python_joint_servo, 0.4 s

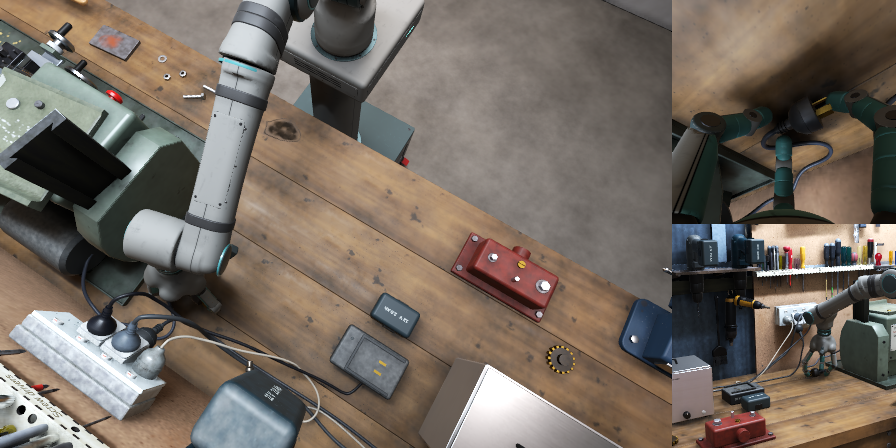R joints 78 36 19 62 -8 51 -7, 72 -736 24, -6 -22 -97, 39 -90 17, 59, tips 0 -26 179, 56 32 179, -23 13 179. Camera 394 -645 867, -14 23 -96, 85 53 0
arm.servo_j([1.368, 0.637, 0.327, 1.087, -0.137, 0.895, -0.115])
arm.gripper.move(0.059)
arm.move_thumb(0.000, -0.026, 0.179)
arm.move_index(0.056, 0.032, 0.179)
arm.move_middle(-0.023, 0.013, 0.179)

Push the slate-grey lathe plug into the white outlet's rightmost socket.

arm.servo_j([1.368, 0.641, 0.328, 1.085, -0.138, 0.888, -0.114])
arm.gripper.move(0.050)
arm.move_thumb(0.000, -0.016, 0.180)
arm.move_index(0.056, 0.033, 0.179)
arm.move_middle(-0.014, 0.008, 0.179)
